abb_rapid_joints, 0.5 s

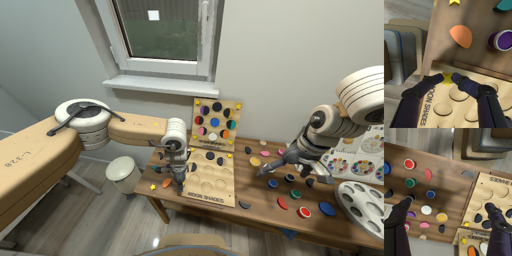R joints 125 46 -123 130 -70 14 79, 309 -304 208, 0 0 -100, 0 100 0, 126, tips 0 -74 146, 0 74 147. L joints 86 -3 -109 84 -71 -2 5, 343 50 54, 0 0 -100, 99 13 0, 11, tips 0 13 146, 0 -14 146. Torso joints 567. Base. Camera 101 -2 621, 72 1 -69, 1 -100 0
T_ROB_R: MoveAbsJ [125.3,46.0,-123.0,129.6,-70.1,13.7,79.2], vmax, fine, tool0;
T_ROB_R: g_MoveTo 126.1;
T_ROB_R: Set_thumb [0.0,-74.4,146.1];
T_ROB_R: Set_index [0.0,73.7,146.7];
T_ROB_L: MoveAbsJ [86.0,-3.2,-109.4,83.8,-70.6,-2.4,4.8], vmax, fine, tool0;
T_ROB_L: g_MoveTo 10.7;
T_ROB_L: Set_thumb [0.0,13.1,145.9];
T_ROB_L: Set_index [0.0,-14.2,146.2];
Set_torso [567.3];
Set_base [0.0,0.0,0.0];

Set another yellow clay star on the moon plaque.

T_ROB_R: MoveAbsJ [125.3,46.0,-123.0,129.6,-70.1,13.8,79.1], vmax, fine, tool0;
T_ROB_R: Set_index [0.0,73.6,146.8];
T_ROB_L: MoveAbsJ [85.9,-4.2,-109.3,83.0,-70.5,-2.5,4.9], vmax, fine, tool0;
T_ROB_L: g_MoveTo 0.0;
T_ROB_L: Set_thumb [0.0,2.5,141.7];
T_ROB_L: Set_index [0.0,1.6,139.3];
Set_base [0.0,0.1,0.0];
